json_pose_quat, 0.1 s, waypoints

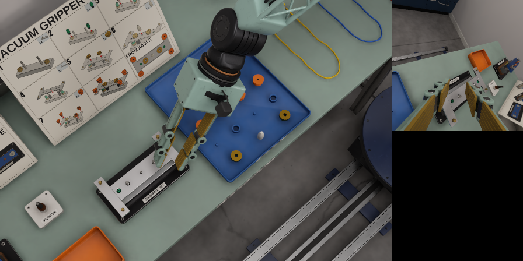R 902 -386 128, 65 12 -75, 67 -56 50, 43. Base. Camera 1113 -64 1301, -24 -27 -93, -75 66 0
{"arm": {"position": [0.902, -0.386, 0.128], "rotation": [0.117, 0.816, 0.456, 0.336], "gripper": 0.043}, "base": [0.000, 0.000, 0.000]}

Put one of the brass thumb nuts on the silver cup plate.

{"arm": {"position": [0.866, -0.366, 0.126], "rotation": [0.144, 0.651, 0.695, 0.270]}}
